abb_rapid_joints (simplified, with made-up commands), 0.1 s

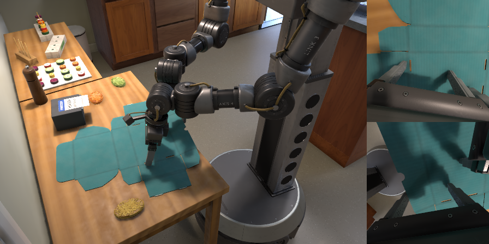R joints 5 -2 -30 88 -27 -91 -29, 384 -45 20, 5 0 -100, 100 -7 5, 97. L joints 12 -3 -30 77 1 -75 13, 494 55 16, 25 -7 -97, -28 -96 0, 104. Torso joints 859. Base. Camera 625 727 707, -27 -71 -65, -93 37 -2
T_ROB_R: MoveAbsJ [5.4,-2.3,-30.3,87.9,-27.1,-91.2,-28.6], v10, fine, tool0;
T_ROB_R: g_MoveTo 96.9;
T_ROB_L: MoveAbsJ [12.3,-3.4,-30.3,77.1,1.4,-75.2,12.9], v10, fine, tool0;
T_ROB_L: g_MoveTo 103.6;
Set_torso [859.0];
Set_base [0.0,0.0,0.0];

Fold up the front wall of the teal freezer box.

T_ROB_R: MoveAbsJ [6.1,-1.0,-32.1,92.3,-26.8,-91.5,-27.2], v200, fine, tool0;
T_ROB_R: g_MoveTo 96.0;
T_ROB_L: MoveAbsJ [13.2,-3.1,-32.2,73.7,2.3,-73.6,13.3], v150, fine, tool0;
T_ROB_L: g_MoveTo 104.0;
Set_torso [858.0];
Set_base [-0.1,0.0,0.0];
